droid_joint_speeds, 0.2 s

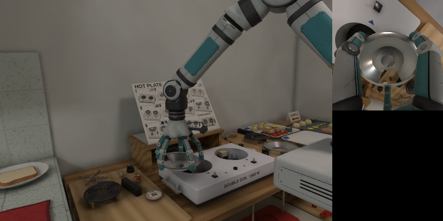R joints -31 28 107 0 45 -38, 503 265 127, 0 0 -100, 37 93 0, 154, tips 0 -85 147, 81 -27 146, 50 69 146, -50 68 147, -80 -26 147. Torso joints 694. Base. Camera -144 675 446, 86 -49 -18, -50 -86 -5

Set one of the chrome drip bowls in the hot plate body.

[0.33, -0.11, 0.13, 0.01, -0.02, 1.08, 0.12, 0.000, -0.007, -0.003, -0.003, 0.007, 0.000, 0.000, 0.000, 0.000, 0.000, 0.000, 0.000, 0.005, 0.003, -0.005, 0.000, 0.000, 0.000, 0.00]
